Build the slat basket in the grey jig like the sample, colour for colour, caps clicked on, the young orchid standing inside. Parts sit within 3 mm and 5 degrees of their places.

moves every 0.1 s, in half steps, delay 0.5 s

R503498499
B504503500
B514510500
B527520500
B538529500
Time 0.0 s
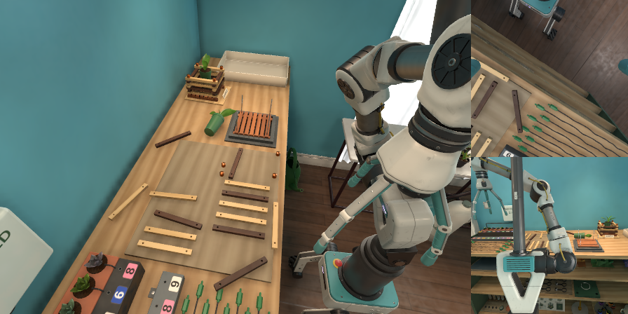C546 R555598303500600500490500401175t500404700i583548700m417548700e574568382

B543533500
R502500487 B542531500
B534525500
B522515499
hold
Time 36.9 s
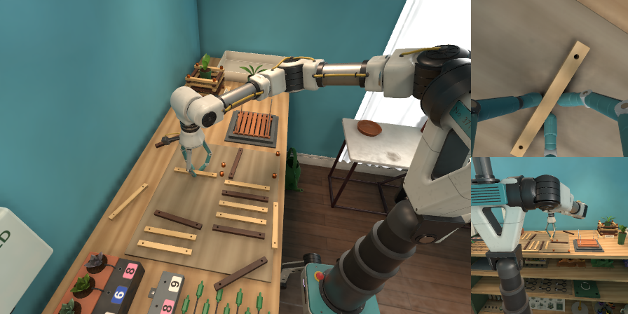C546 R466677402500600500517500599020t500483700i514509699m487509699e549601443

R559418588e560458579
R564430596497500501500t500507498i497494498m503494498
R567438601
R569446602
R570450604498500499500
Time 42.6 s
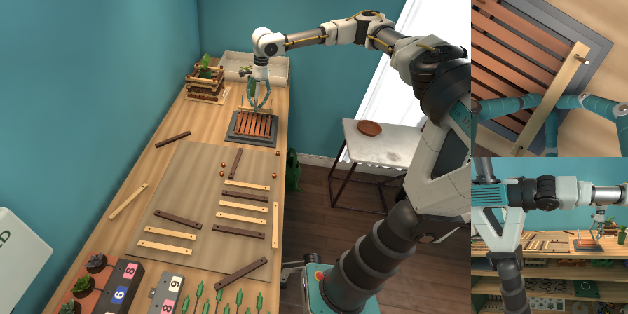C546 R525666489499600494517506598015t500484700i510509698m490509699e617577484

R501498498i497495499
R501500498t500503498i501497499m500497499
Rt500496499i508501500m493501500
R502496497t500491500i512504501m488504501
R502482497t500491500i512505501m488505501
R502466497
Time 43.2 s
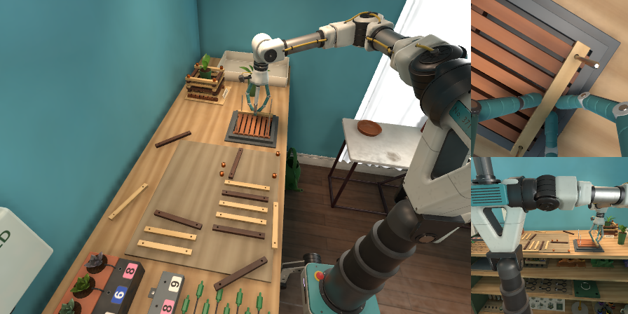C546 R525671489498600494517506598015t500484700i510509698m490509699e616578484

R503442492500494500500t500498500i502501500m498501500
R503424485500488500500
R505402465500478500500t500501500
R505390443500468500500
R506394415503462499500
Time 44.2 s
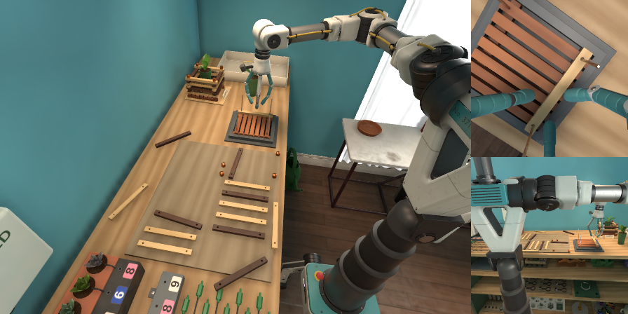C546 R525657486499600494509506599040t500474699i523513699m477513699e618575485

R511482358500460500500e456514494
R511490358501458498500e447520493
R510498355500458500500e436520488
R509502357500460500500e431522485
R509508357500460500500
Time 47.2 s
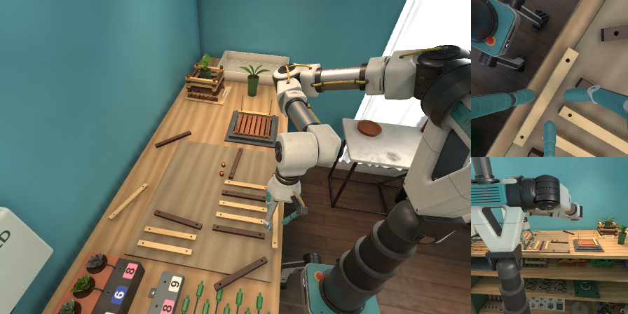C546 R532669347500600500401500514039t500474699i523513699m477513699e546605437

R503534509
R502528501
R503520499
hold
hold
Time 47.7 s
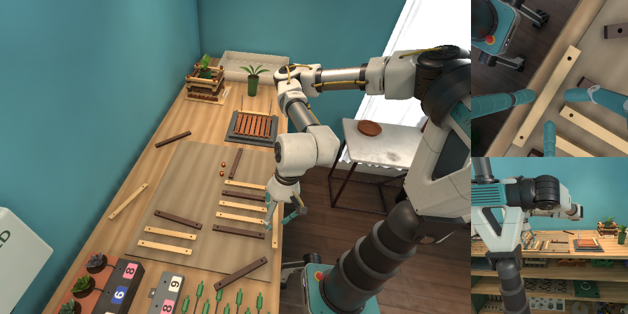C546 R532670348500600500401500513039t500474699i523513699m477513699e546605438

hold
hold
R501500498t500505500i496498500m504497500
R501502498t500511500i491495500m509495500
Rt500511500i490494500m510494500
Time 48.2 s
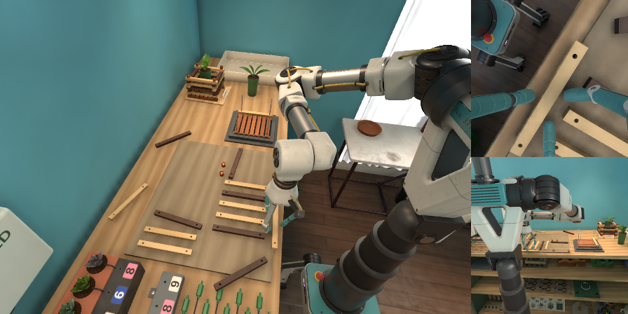C546 R532676350500600500401500513039t500474699i523513699m477513699e549608439

R502498497t500501500i498499500m502499500
R502488497t500504498i495497498m505496498
R501476498i497497498
R499456504500494500500t500506499i494496498m506496498
R499436516500488500500i496496499
R496420538500474500500
R493414560501462498500t500506498i500497499m500496499
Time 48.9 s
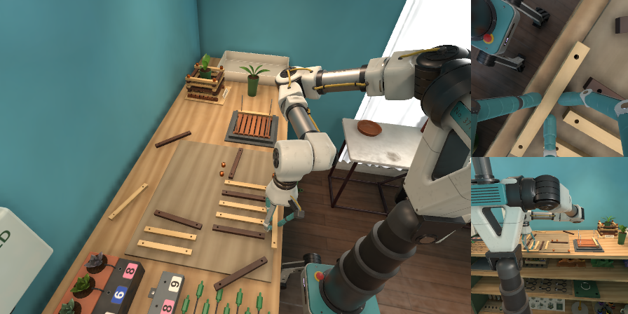C546 R532676350500600500401500513022t500483700i515509700m485509700e549608439

R490420583499454497500i499497499m501497499e534426578
R490428597501452496500t500506498i497497499m503497499
R489438606501452498500
R490446609502450497500
R487454609501450498500
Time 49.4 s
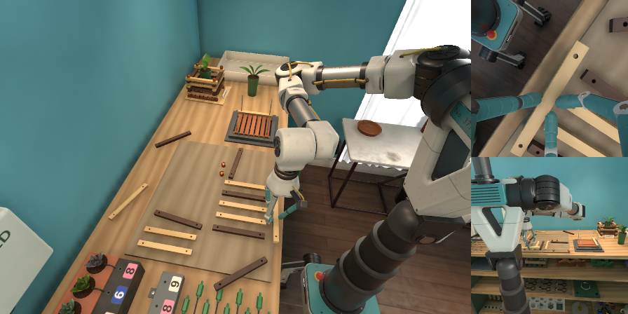C546 R532669351500600500400500509016t500483699i510508698m490508698e548603442

R487460612502450497500
R486464614501450498500
R487466616504450498500
R486470618503450499500
R486474618504450498500
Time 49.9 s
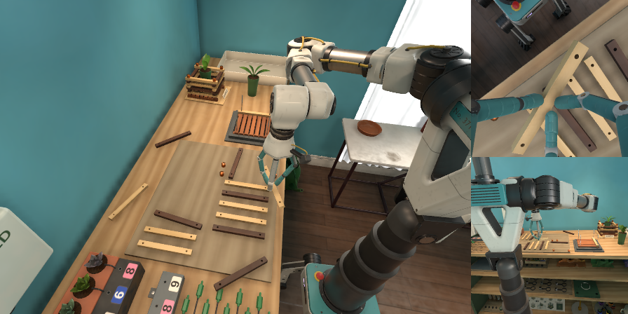C546 R529653373501600500404501473013t500485698i509508698m491508698e558589458

R487476616503450499500
R487478616504448498500
R486480618503448499500e577476532
R487484619503450499500e575476529
R487486619503450499500
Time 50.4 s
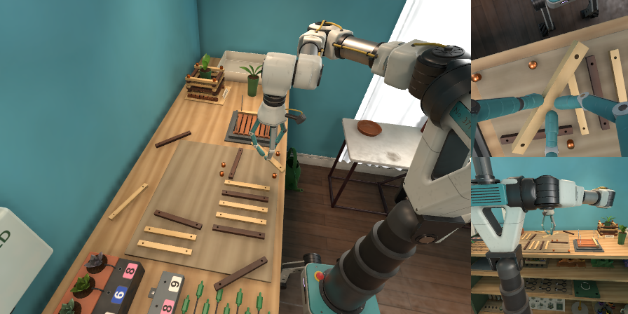C546 R527646395502600501418503443013t500485698i509508698m492508698e575582472

R489488618503450499500
R488492608503454499500
R491496593503460499500
R493500572504468501500
R495502554503476502500
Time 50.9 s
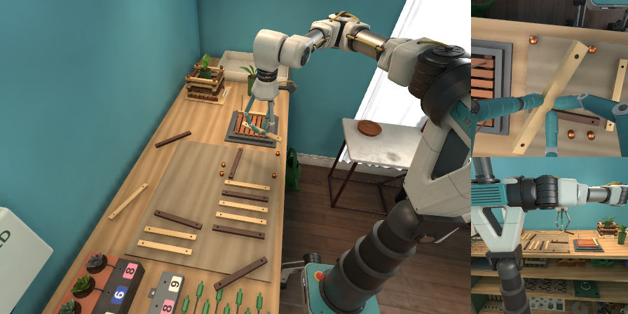C546 R523641423502600503447504416013t500485698i509508698m492508698e591577479

R497504537502484501500
R499504523
hold
R502500501502498501500
hold
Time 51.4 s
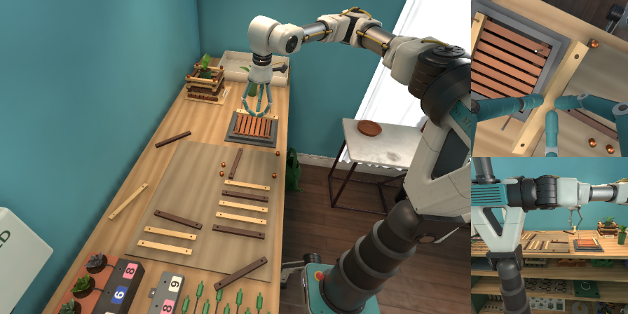C546 R521641445502600505475505403013t500485698i509508698m492508698e602575482

R502498497
hold
hold
hold
R502494501493500500500
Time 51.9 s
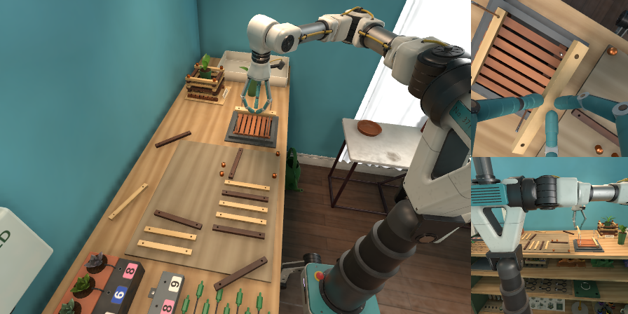C546 R520642451501600506483506402013t500485698i509508698m492508698e604575483

R504492505483500501500
R506490513472502503500
R506490516463502504500
R507490519459500507500
R505488518459500507500
R503490514468500505500
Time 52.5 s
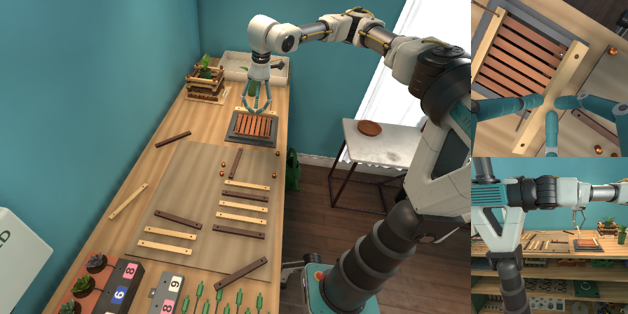C546 R520642451500600506483506402013t500485698i509508698m492508698e604575483

R502490508476500503500
R501494503486500503500
hold
hold
hold
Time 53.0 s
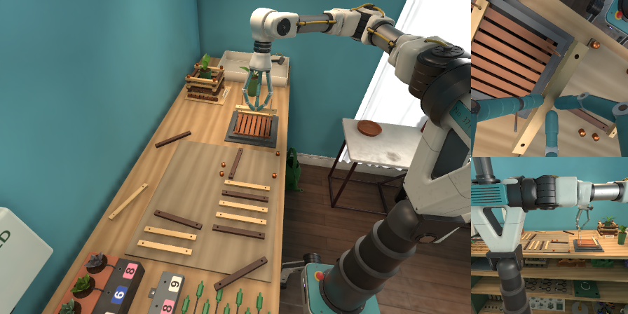C546 R521640453497598478483478404013t500485698i509508698m492508698e613573484

hold
hold
R504498498
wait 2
R495510504
R489522509
R489528509
R494522506
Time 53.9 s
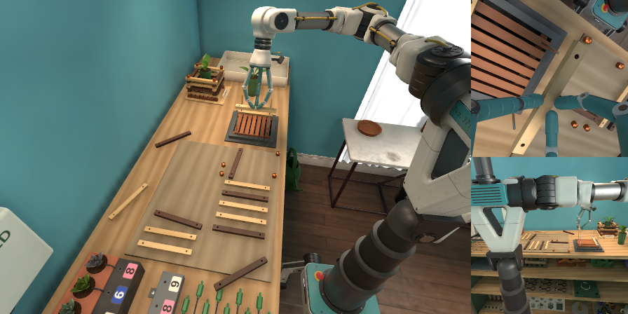C546 R521639454496595470483470406013t500485698i509508698m492508698e616572484

R500514500
R504510498
R502510497
R502510497
R502508497
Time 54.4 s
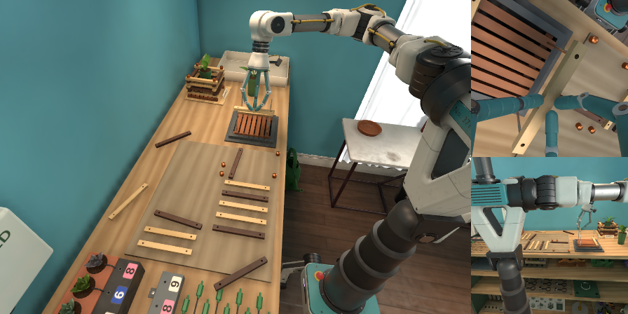C546 R519643455496595470483470406013t500485698i509508698m492508698e614573484

R502506497
hold
hold
hold
hold
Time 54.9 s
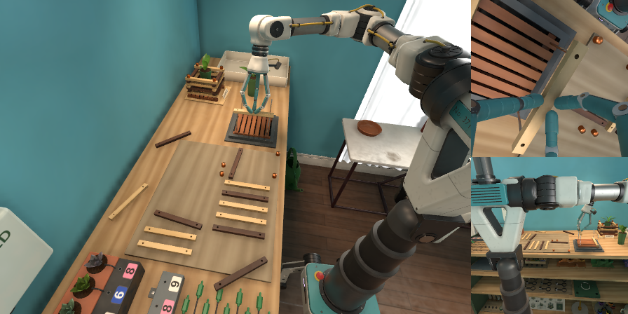C546 R519646456496595470483470406013t500485698i509508698m492508698e614573484

hold
hold
R501496498
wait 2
R502508497
R502520497
R502540497
R501554498
R502568497
R501574498
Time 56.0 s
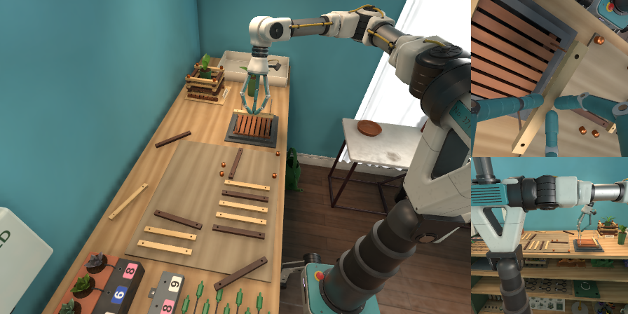C546 R519647456496595470483470406013t500485698i509508698m492508698e614573484

R504570498
R502558497
R502542497
R502528497
R501514498
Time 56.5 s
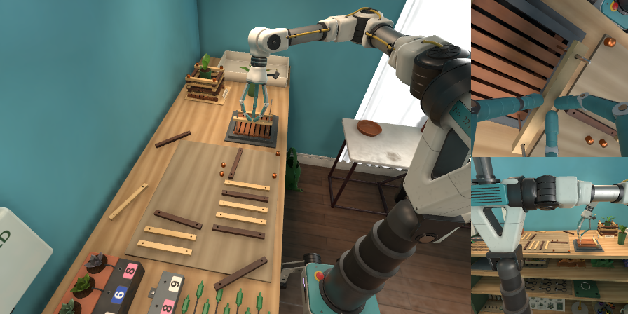C546 R519657455496595470483470406013t500485698i509508698m492508698e614575484

R501504498
hold
hold
R502498497t500504499i499497499m501496499
R502500497t500501500i502499500m497498500
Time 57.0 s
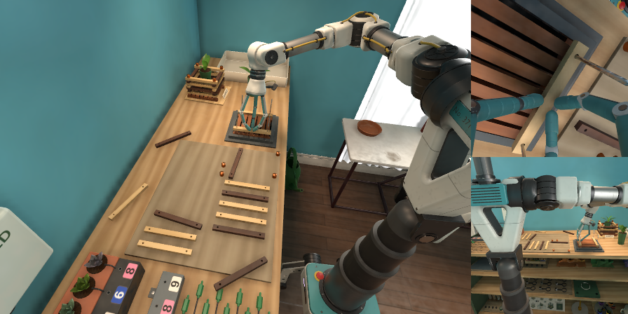C546 R519668455496595470483470406013t500485698i509508698m492508698e612578484

Rt500494501i509502501m491502501
R502496497t500490501i513505502m487505502
R502484497t500490500i511505501m489505501
R501468496
R492452480i502501500
R480442458503502499500e479492498
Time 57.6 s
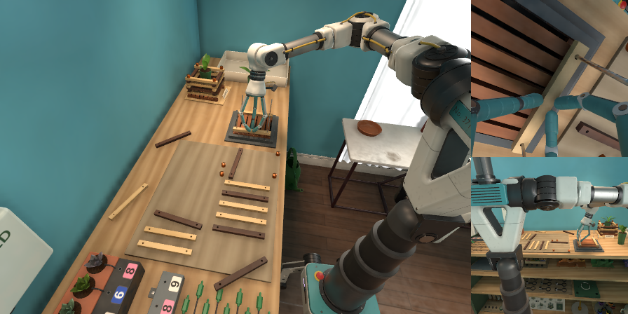C546 R519669455496595470483470406014t500484699i510508698m490508698e612578484

R462440427506502499500
R449444401508504498500
R438456384511504498500
R435466377511504498500
R433474373510504499500e397516470
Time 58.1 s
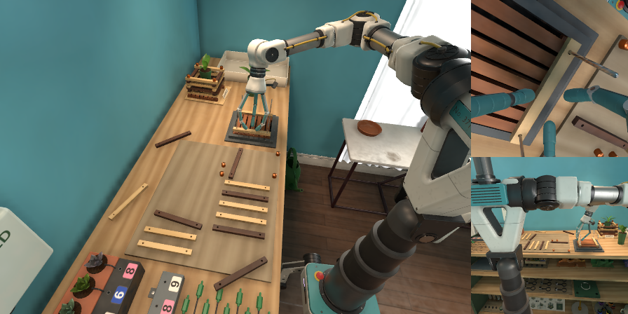C546 R519664454496595470483470406039t500473699i522513699m478513699e612577484

R433480373508504498500
R433484373510504499500
R433488373510506499500
R433494373510506499500
R434496372508506498500e386512426
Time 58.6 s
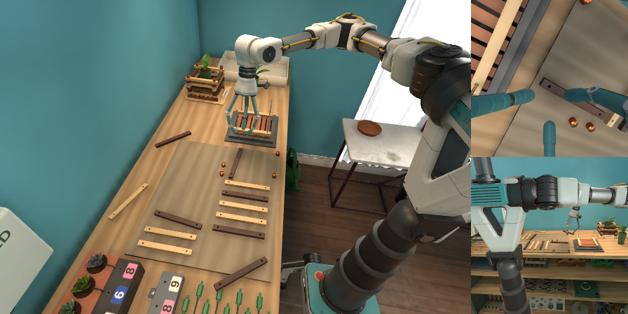C546 R508655436496597476480476405039t500473699i522513699m478513699e598579481

R433498371508504498500e389508418
R432502372510504499500e393504411
R433506373510504499500
R433508373510504499500
R435512374510504499500
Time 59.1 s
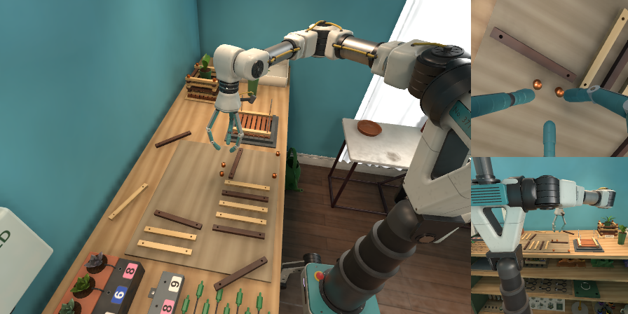C546 R492653408497599484476483404039t500473699i522513699m478513699e574583471

R435516374510504499500
R435524374510506499500
R437530378510506499500
R444536393e443508373
R453540408507504500500
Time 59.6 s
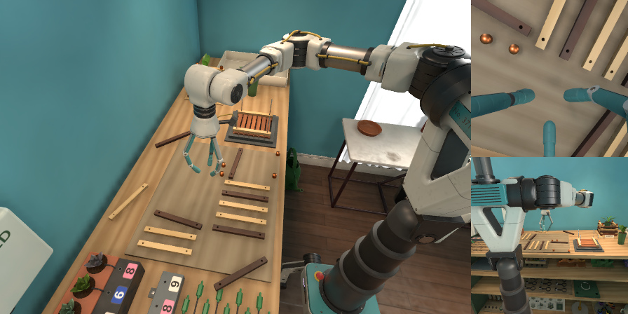C546 R477654382499600490473490404039t500473699i522513699m478513699e550584451

R467540434506502502500
R478540454
R488532475503502502500
R496524488
R501512496
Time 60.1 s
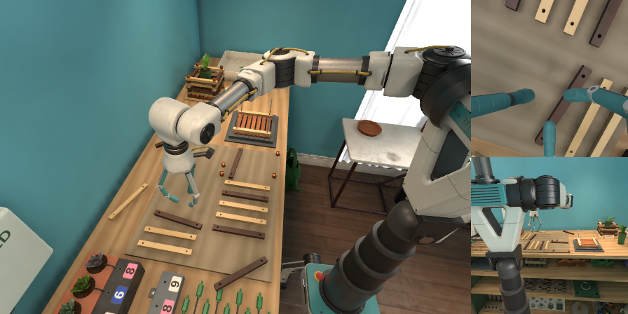C546 R463661358500600497470497405039t500473699i522513699m478513699e533586423

R502504497500500500500
hold
hold
hold
R496510499
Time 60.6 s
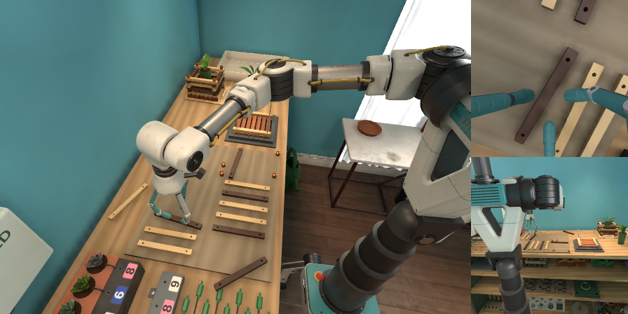C546 R459668351500600500468500405039t500473699i522513699m478513699e529589410

R490522501
R490534501
R493534500
R498528499
R501518498
R501510498
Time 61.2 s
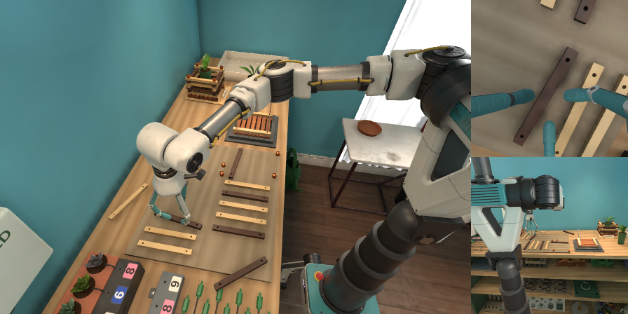C546 R458669351500600500469500405039t500473699i522513699m478513699e529589410

hold
hold
hold
Rt500501500i498499500m502499500
R503500499t500507500i493496500m507496500
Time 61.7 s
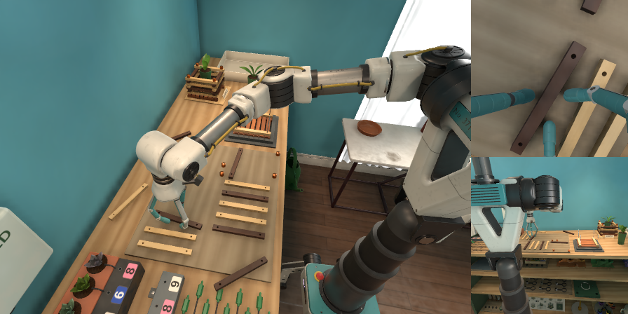C546 R457675351500600500469500405039t500473699i522513699m478513699e529593407

Rt500511500i490494500m510494500
Rt500511500i491495500m509495500
R502488497t500502500i497498499m503498499
R503476499t500503498i495496497m505496497
R504454505500504500500
R509436518500508500500t500507498i495495499m505496499
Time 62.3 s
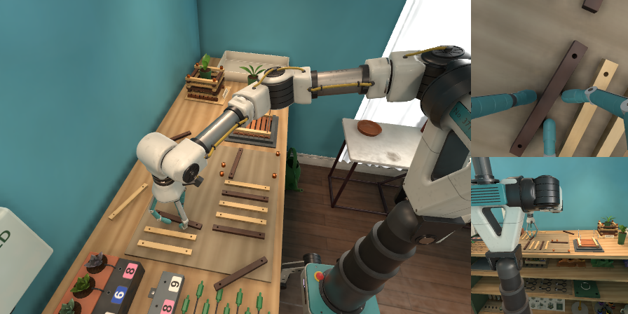C546 R457676351500600500469500405030t500478699i518511699m482511699e530593407

R520420545500520500500i497496500m503496500e506460559
R529414575503532499500t500506499i496496499m504496499
R539418601503540499500i495496498
R542430613501542498500
R545442619501542498500
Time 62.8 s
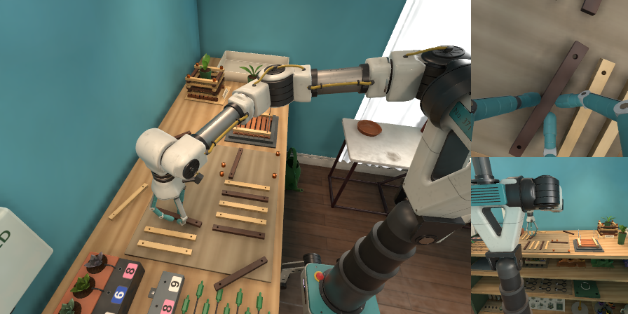C546 R457672352500600500468500405017t500482699i511507698m489507698e529592408

R546450622502542497500i498496499
R547456623502542497500e554480599
R546460625502542497500e557478594
R548464626501542498500
R547468628501542498500
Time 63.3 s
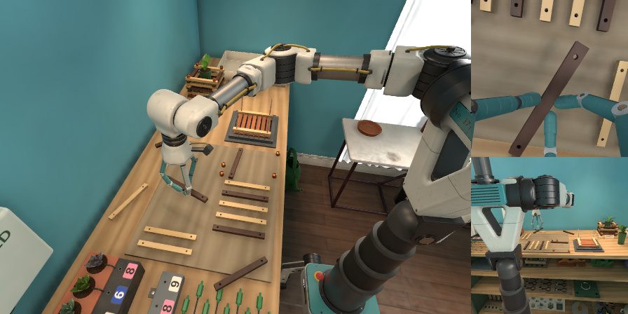C546 R463656369500600501446501416015t500482699i509507698m490507698e534584426

R548472629502544497500
R548474629502544497500
R548476629502542497500i499495499
R548478629501542498500e575484567
R548480629499542497500i497497499
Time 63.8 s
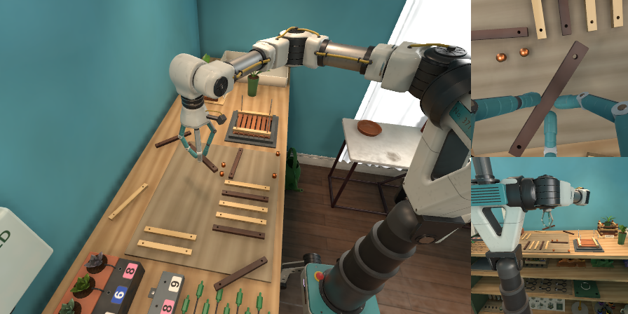C546 R473648396501600501423502436015t500482699i509507698m490507698e546580447

R548482629499542497500
R548484629502542497500
R548486629502542497500
R548488629502542497500
R548490629501542498500
